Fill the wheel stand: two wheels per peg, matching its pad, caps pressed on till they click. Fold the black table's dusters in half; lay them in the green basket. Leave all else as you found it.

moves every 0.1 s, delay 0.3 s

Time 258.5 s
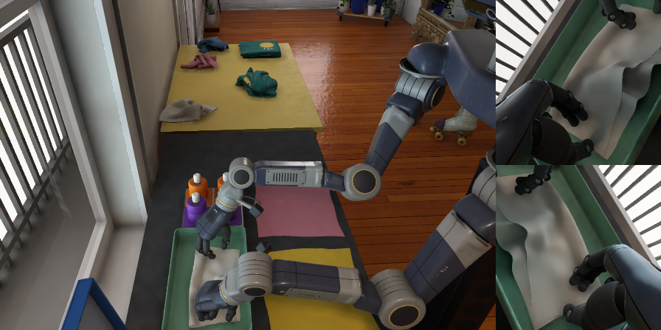C536 R484701433508599506417510445024t515527624i524567625m506567625r490540566l478539560e577652444 L488701384509600496589490455025t515473625i524433626m506433625r490460566l479461560e580668370

R494500503500495500500 L496501497500504500500i500499500
R494500503500495500500 L497501497500504500500
R495500504500495500500 L497501497500504499500
R495500503500494500500 L497500497499504499500i500499500m499498501
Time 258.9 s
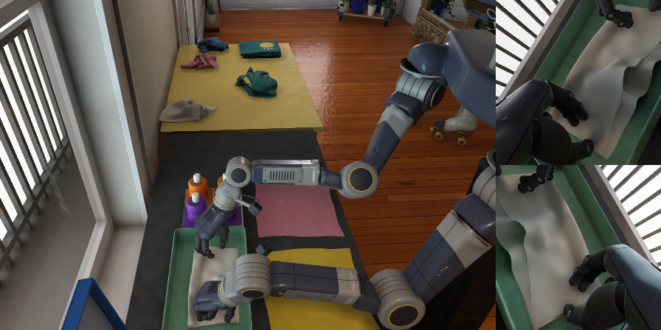C536 R482701434508599506420510440024t515527624i524566625m506566625r490540566l478539560e573650446 L487701384508600495587491451024t515473625i524434626m506433625r490460566l479461560e578667370

R495500503500494500500 L497501498499504500500
R495500503500495500500i500501501 L497501498500504500500
R496500503499496500500m501502500 L498500498500503500500
R497500503 L499500499
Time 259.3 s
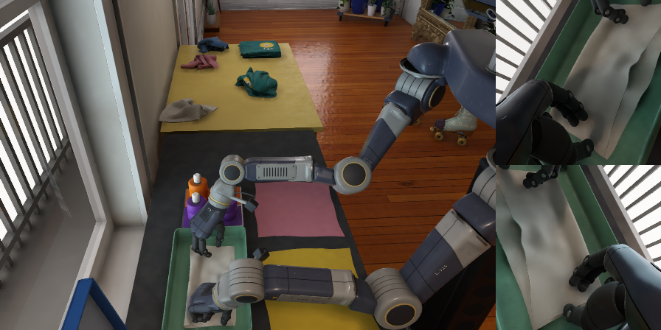C536 R480701435507599507426510434024t515527624i524566625m506566625r490540566l478539560e569648449 L485701382508599494583490446024t515473625i524434625m506433625r490460566l479461560e575665369

R499501502500499500500
L501501500i500501500m501499500
R501501501m500500501
R501500501 L501500500m501500500
